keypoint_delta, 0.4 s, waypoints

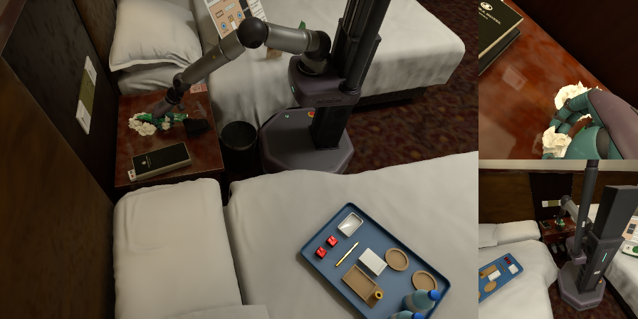R -342 970 908, 0 100 0, -96 0 -28, 30, tips 15 23 124, 23 69 125, 6 68 125, -10 40 66, -21 39 59. Base. Camera 1546, -1 80 59, 100 1 0

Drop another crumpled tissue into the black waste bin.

R500500500488500496512500504t500506500i500492500m500492500r500500500l500500500
